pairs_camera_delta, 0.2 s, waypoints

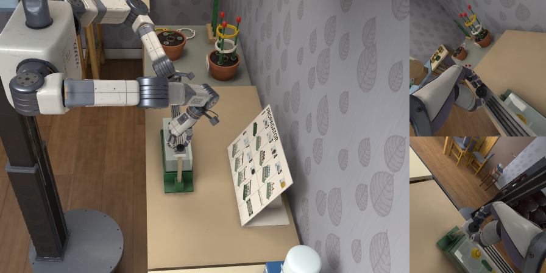R -92 34 1735, -7 70 71, -89 28 -36, 31, tips 15 24 125, 24 69 126, 6 70 126, -10 40 66, -21 39 60. L -128 -189 1952, -6 70 71, -22 68 -69, 32, tips 15 -23 124, 24 -69 126, 6 -70 125, -10 -40 66, -21 -39 59. Camera 2295, 7 -70 -71

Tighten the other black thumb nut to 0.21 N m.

R: position x=+0 y=+2 z=-2 rotation rx=-0.4 ry=+4.2 rz=+4.2 grip=-8 thumb thumb_x=+0 thumb_y=+2 thumb_z=+0 index index_x=-1 index_y=-1 index_z=+0 middle middle_x=+0 middle_y=-1 middle_z=+0 ring ring_x=+0 ring_y=+0 ring_z=-1 little little_x=+0 little_y=+0 little_z=+0 | L: position x=+0 y=+2 z=+0 rotation rx=-0.4 ry=+4.2 rz=+4.2 grip=-16 thumb thumb_x=+0 thumb_y=-10 thumb_z=+0 index index_x=+0 index_y=+6 index_z=+0 middle middle_x=+0 middle_y=+7 middle_z=+0 ring ring_x=+0 ring_y=+0 ring_z=+0 little little_x=+1 little_y=+0 little_z=-1
